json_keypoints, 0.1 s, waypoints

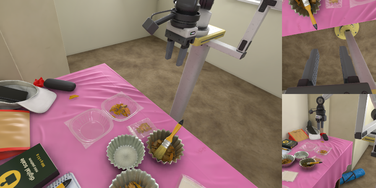R 471 168 314, 0 1 -100, -7 -100 -1, 33. Camera 829 402 523, -55 -53 -65, -75 66 10
{"arm": {"points": [471.3, 167.6, 434.1, 472.6, 194.8, 314.2, 469.1, 141.9, 313.9]}}

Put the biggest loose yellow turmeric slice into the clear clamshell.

{"arm": {"points": [502.5, 106.6, 396.0, 505.5, 133.3, 276.1, 500.6, 80.5, 276.0]}}
